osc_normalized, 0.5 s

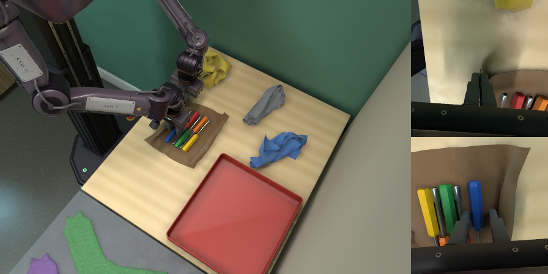R 373 3 816, 0 0 -100, -100 0 0, 29. L 334 135 827, -10 0 -100, 100 0 -10, 2. Base. Camera 799 -510 1957, -24 42 -88, 85 53 2

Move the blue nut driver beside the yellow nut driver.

[0.022, 0.000, 0.000, -0.003, 0.002, -0.001, 0.58, 0.000, 0.000, 0.000, 0.000, 0.000, 0.000, 0.95, 0.000, 0.000, 0.000]
